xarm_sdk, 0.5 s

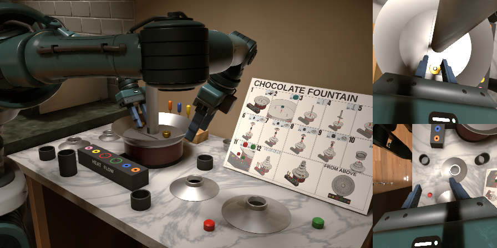R 404 -278 212, -21 36 -91, 87 49 0, 70. L 475 111 106, 10 -53 -84, -98 -19 0, 33. Base. Camera -63 -882 487, 55 77 -32, 81 -58 1
right.set_servo_cartesian([404.4, -278.0, 211.5, -179.7, -24.9, 119.3])
right.set_gripper_position(538)
left.set_servo_cartesian([475.4, 110.8, 106.3, 180.0, -32.4, -78.9])
left.set_gripper_position(251)
base.move(0.0, 0.0, 0.0)

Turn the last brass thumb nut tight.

right.set_servo_cartesian([404.6, -277.3, 211.6, -179.7, -24.9, 119.3])
left.set_servo_cartesian([462.2, 123.5, 106.3, 179.9, -32.6, -78.9])
left.set_gripper_position(249)
base.move(0.0, 0.1, 0.0)
